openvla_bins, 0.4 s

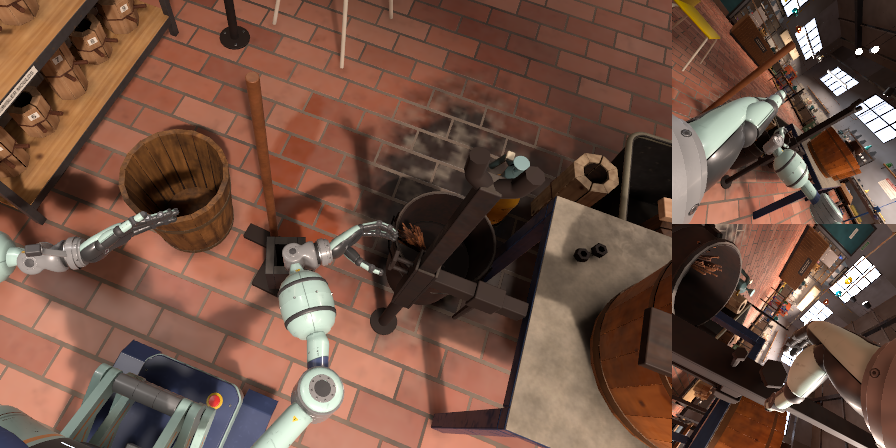R 119 72 1154, 92 37 -10, 39 -85 36, 80, tips 15 -1 125, 21 95 125, 4 95 125, -13 95 122. L -370 63 946, 89 44 -13, -45 80 -40, 28, tips 55 -104 75, 26 -140 101, 5 -154 102, -18 -145 97. Camera 1719, 7 -39 -92

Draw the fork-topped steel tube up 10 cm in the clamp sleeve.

128 128 128 128 128 128 203 128 124 128 126 132 128 128 107 121 128 114 126 128 128 128 128 128 128 76 128 128 128 128 128 128 128 128 128 128 128 128
